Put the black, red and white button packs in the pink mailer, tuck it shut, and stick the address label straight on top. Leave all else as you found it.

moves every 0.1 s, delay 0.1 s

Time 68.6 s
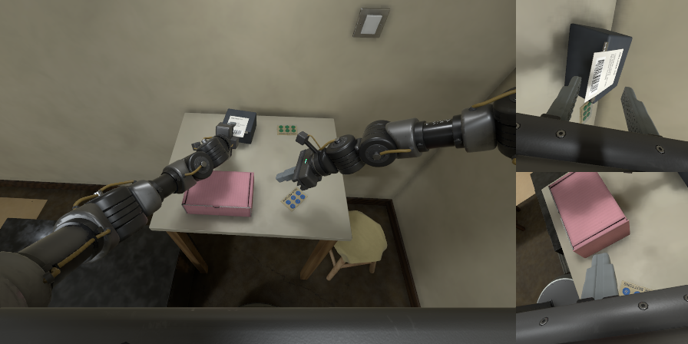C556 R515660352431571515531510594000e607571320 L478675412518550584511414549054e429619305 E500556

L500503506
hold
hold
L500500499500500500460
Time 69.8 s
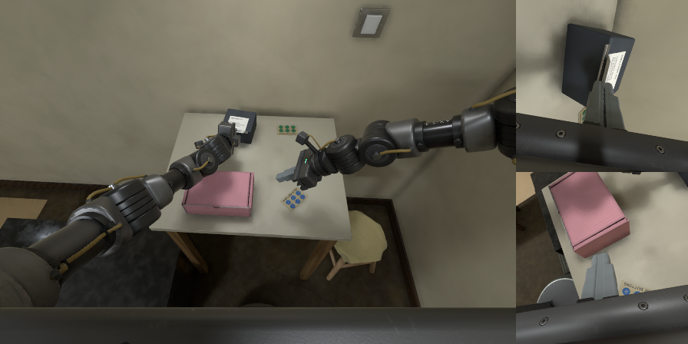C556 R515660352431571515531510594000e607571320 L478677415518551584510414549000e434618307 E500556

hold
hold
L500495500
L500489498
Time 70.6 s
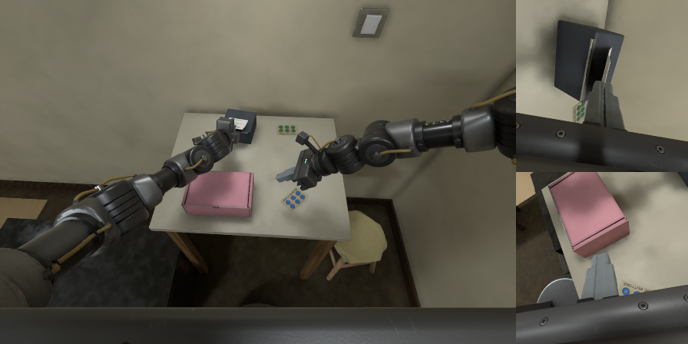C556 R515660352431571515531510594000e607571320 L478669413518550585510414549000e426618306 E500556

R487504502 L495482471502497500500
R480506504502499499500 L494490460503497499500e472513478
R475509504502499498500 L492495452504496499500e472513475
R473509505502498498500 L491497449504496499500e476513474
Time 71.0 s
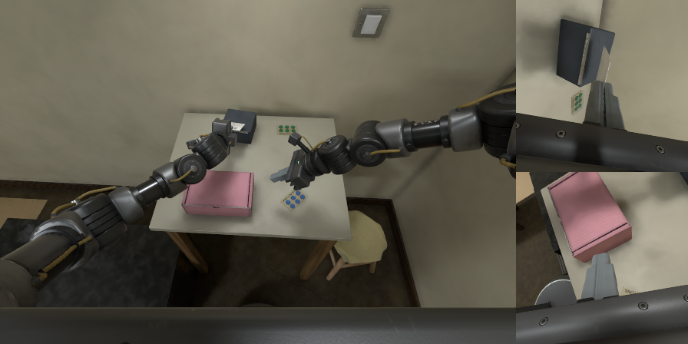C556 R509662353432572515530509595000e602573322 L476661401515548586509413548000e414622299 E500556

R473509505502498498500 L492499449503496500500e482512475
R473509505503499498500 L492500449501496500500e486511477
R473509505503499499500 L493502449499496500500e489510479
R473509505502498499500 L493503448498496500500e493510479
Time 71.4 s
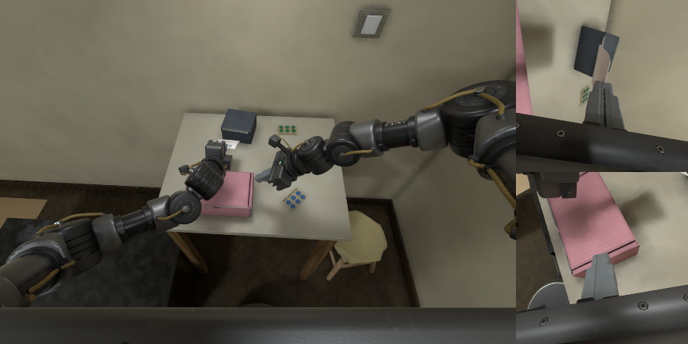C556 R498666355434573516528504596000e590576326 L473660380511545589505411545000e406627288 E500556

R473508505502498499500 L492503451497497501500e497510480
R474508505502499499500 L493504454497497501500e501511480
R481506504502499499500 L494503465498497501500
R488503503 L497502477498498501500
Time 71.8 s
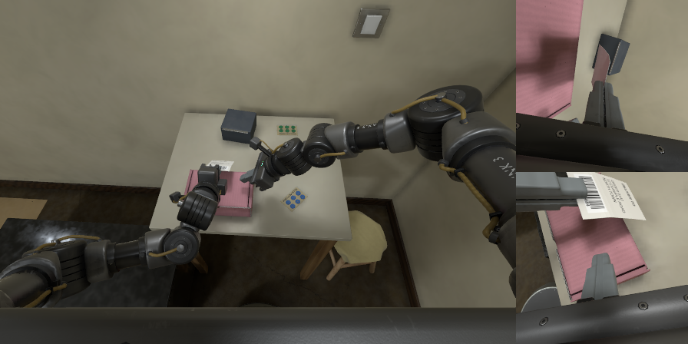C556 R487670357434574516526501597000e578580327 L469661359507549587504413549000e403631280 E500556

R495502501 L499501490
L500501497
hold
hold
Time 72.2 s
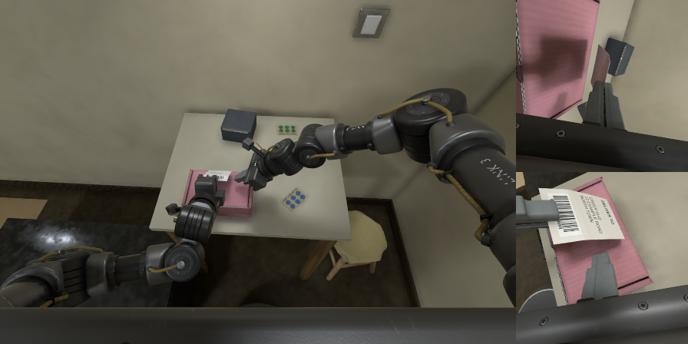C556 R483671358435574517525500597000e575581327 L468662353505551586503414551000e404633276 E500556

L500503499
L500507498
L500512497
L500516496
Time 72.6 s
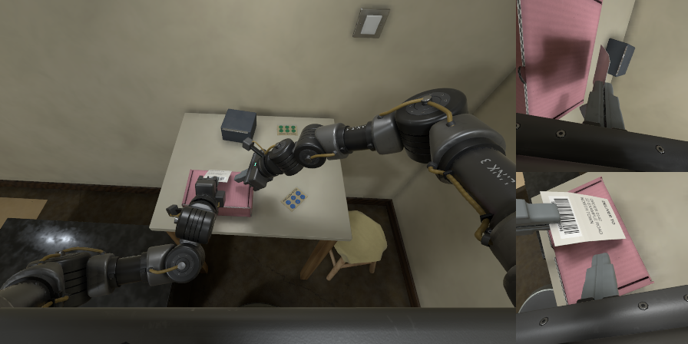C556 R483671358435574517525500597000e575581327 L468663352505551586503414551000e404633276 E500556

R497500500 L500517494
R493500500 L500517492e500503495
R483502499 L499516491e500502495
R474505499 L499515493e500502494
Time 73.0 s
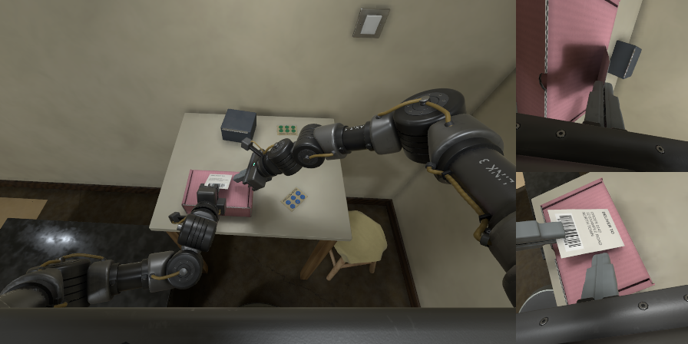C556 R482671358434574517525500597000e574581327 L468670350505551586503414551000e404634273 E500556

R469509499 L499514494e501502495
R470513499 L500511496
R478516498 L500508498
R488516499 L500504499
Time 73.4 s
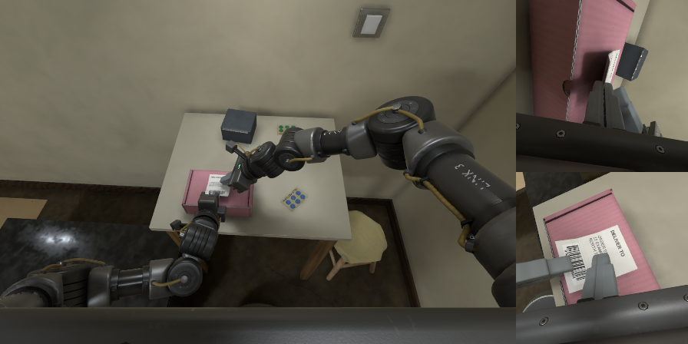C556 R470675358435574516525500597000e562586326 L468676347505551586503414551000e404635271 E500556

R496513500
R499509500 L501500500500500500513
R500507500
L501498500
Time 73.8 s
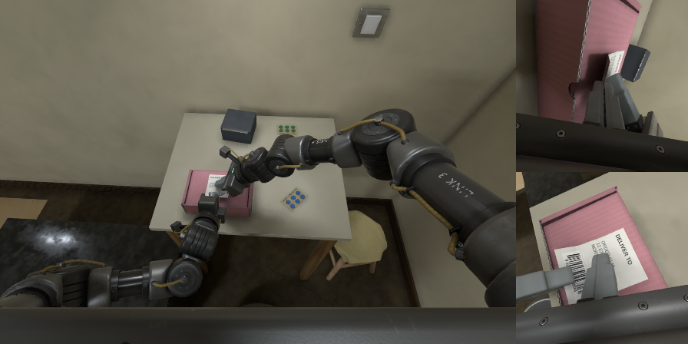C556 R466679358434573517525500597000e558590325 L467678348505551586503414551000e404635271 E500556

hold
hold
hold
hold
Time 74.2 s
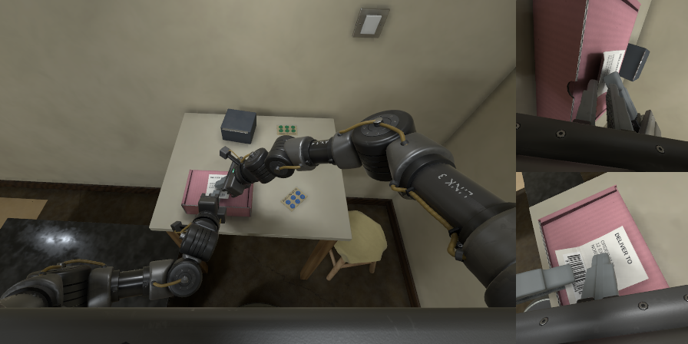C556 R467680358434573517525500597000e558590325 L468677348505551586503414550013e404635271 E500556

hold
hold
hold
hold
hold
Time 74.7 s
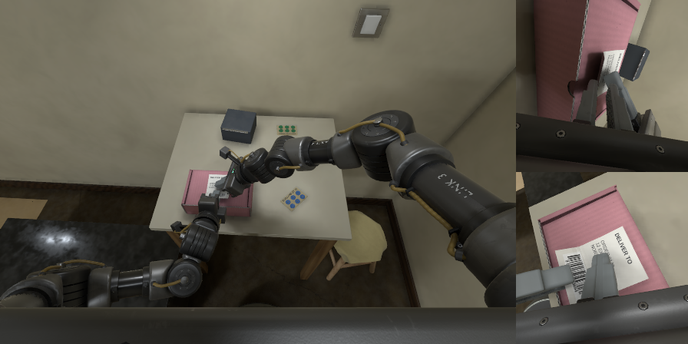C556 R467680358434573517525500597000e558590325 L468677348505551586503414550013e404635271 E500556

L499501502
hold
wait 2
L500499498
L500497495
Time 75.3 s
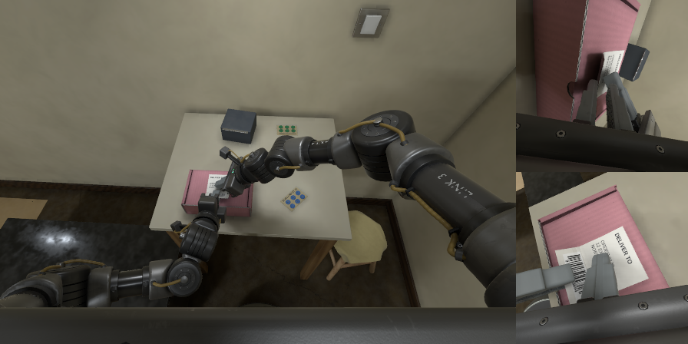C556 R467680358434573517525500597000e558590325 L468677348505550586503414550013e404635271 E500556

L500495492
L499494492
L499494500
L500496509
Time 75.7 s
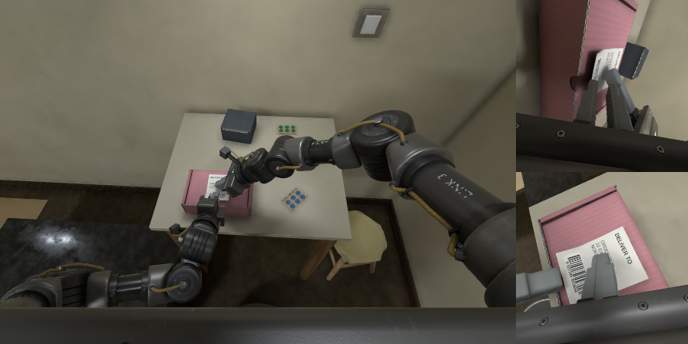C556 R467680358434573517525500597000e558590325 L468675345505551586503414550013e403636269 E500556

R500503501 L500499515
R500500501 L500501515e501496511
R500497505 L500504510
R500493509 L500506505
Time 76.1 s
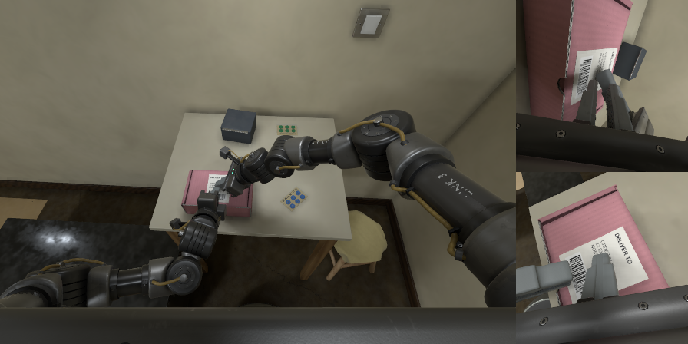C556 R467679358434574517525500597000e558590324 L468674349505551586503414550013e404635272 E500556

R501494514e494493502 L500507501
R501498517 L501507499
R501504513 L501508499
R501507507 L500507500
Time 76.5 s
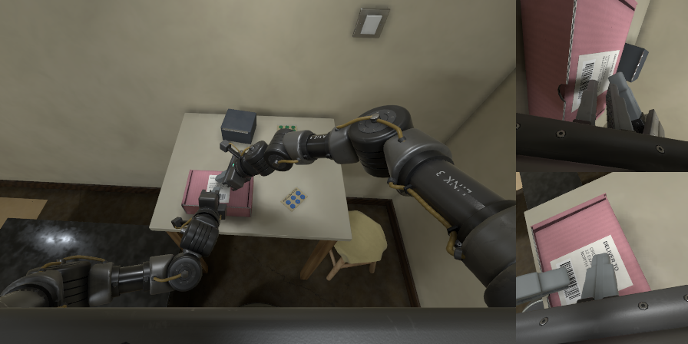C556 R467678363434574517525500597000e555588325 L468677350505551586503414550013e404635272 E500556

R500507503 L499505500
R500506501 L499505500
hold
hold
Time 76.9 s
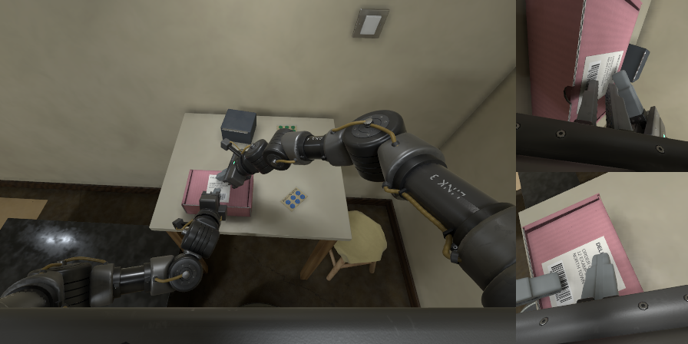C556 R467680366434573517525500597000e553590325 L468679351505550587503413550011e404635272 E500556

R501501500 L500500500
R502495500500499499540 L498494500499500500540
R507482499500499499540 L493482499499500500540e492496504
R513470496500500500540 L487470498500499500540e485492505
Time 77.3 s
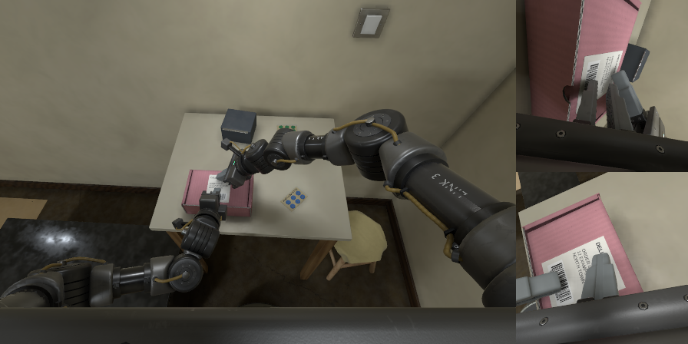C556 R467679365434574517525500597000e555589324 L468678350505550586503414550013e404635271 E500556

R522463492500500500540 L479463497500500500540
R529461489500500500540e540466511 L471461496500500500535
R532461490500500500540e542465508 L466461496
R531464490499500500540e540469504 L468464497e473490489
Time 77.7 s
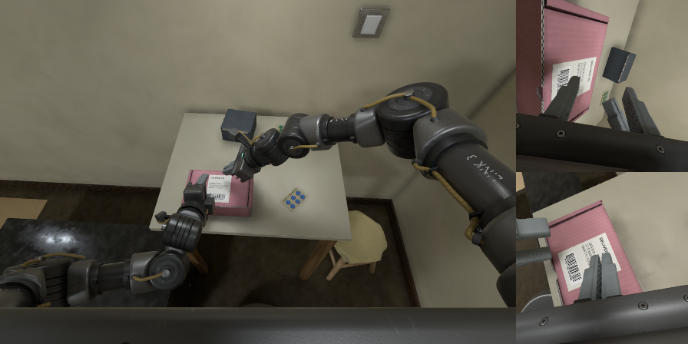C556 R476665362435574517525499597010e568577329 L459663349505551586503414551064e395631273 E500556

R524472492499499500540e530477501 L476473498e481493488
R516481494500499500531e519483500 L484481498
R508491497 L492490499
hold
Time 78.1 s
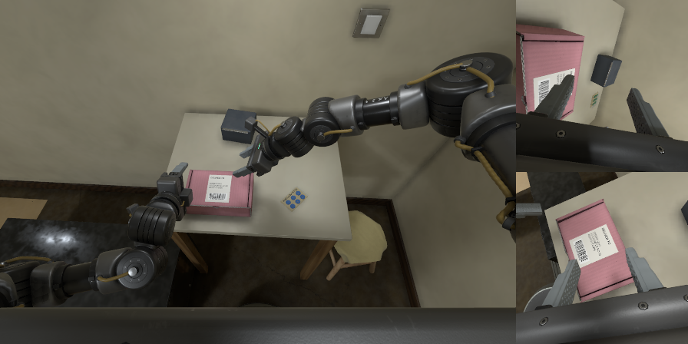C556 R486652359435574517524499597067e582567330 L449651348505551586503414551070e385627270 E500556

hold
L500501501
hold
R500500499
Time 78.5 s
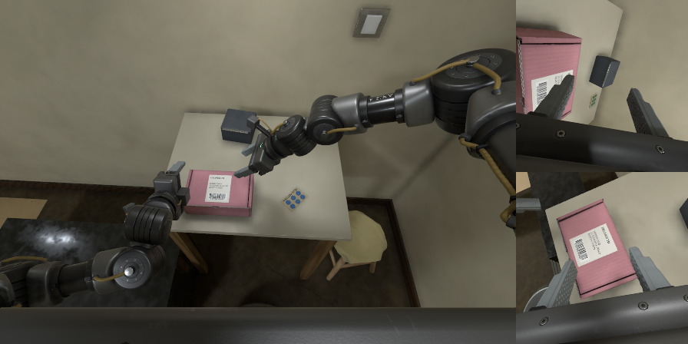C556 R487652359435574517524500597070e582566330 L448650348505551586503414551070e385626269 E500556

hold
hold
hold
L501500499
hold
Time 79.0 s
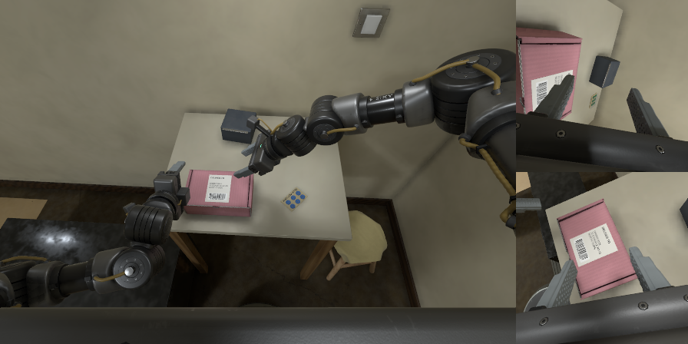C556 R487652358435574517524500597070e582566330 L448650348505551586503414550070e385626269 E500556

hold
hold
hold
hold
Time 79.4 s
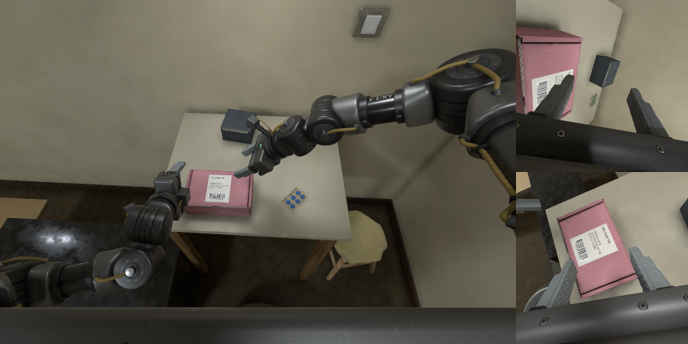C556 R487652359435574517524500597070e582566330 L448650348505550586503414550070e385627269 E500556

hold
hold
hold
hold
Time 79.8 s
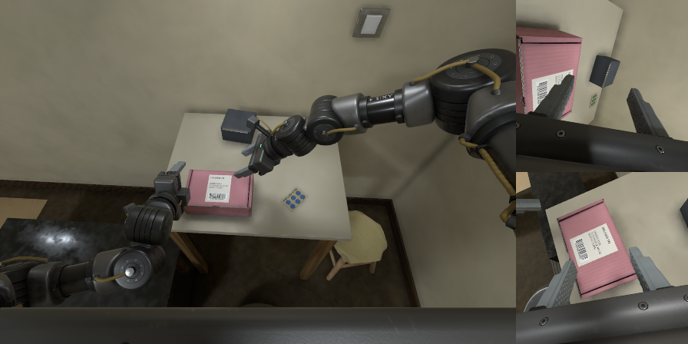C556 R487652358435574517524500597070e582566330 L448650348505550586503414550070e385627269 E500556

hold
hold
hold
hold
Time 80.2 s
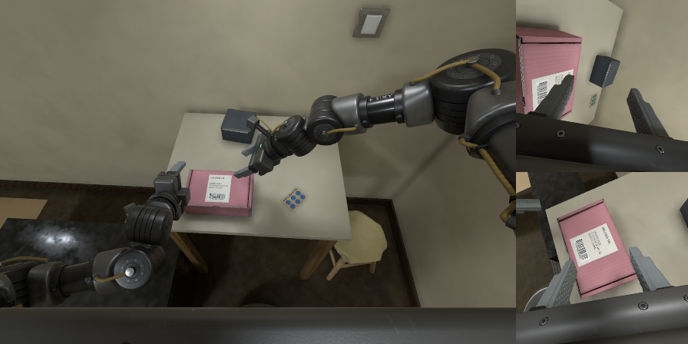C556 R487652358435574517524500597070e582566330 L448650348505550586503414550070e385627269 E500556

done
